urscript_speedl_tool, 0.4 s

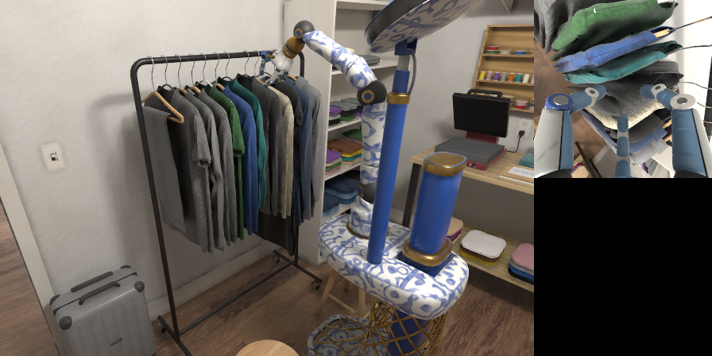R 4 176 1389, -50 70 51, 20 -48 86, 57, tips 0 -36 146, 31 18 147, -31 18 147. Camera 1633, 0 41 91, 100 1 0

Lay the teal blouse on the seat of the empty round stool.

speedl(in_tool([0.069, 0.050, 0.109, -0.08, 0.05, 1.41]), a=5)
rq_move(153)
set_thumb([0.000, 0.000, 0.000])
set_index([0.000, 0.000, 0.000])
set_middle([0.000, 0.000, 0.000])
